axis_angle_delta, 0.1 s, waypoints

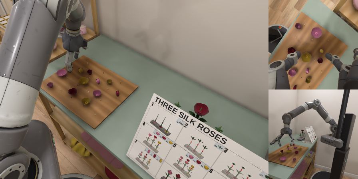R 322 539 133, -17 12 -98, 51 86 1, 82, tips 0 -54 176, 30 125 156, 0 51 178, -30 123 159. Camera 268 -271 764, 31 60 -74, 91 -42 3

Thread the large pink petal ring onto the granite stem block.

position: -5.0 4.2 -2.8; rotation: 0.06 0.24 -0.97 0.7; gripper: 8.2; thumb: 0.0 0.1 0.0; index: 0.0 -0.1 0.0; middle: 0.0 0.0 0.0; ring: 0.0 0.2 -0.1
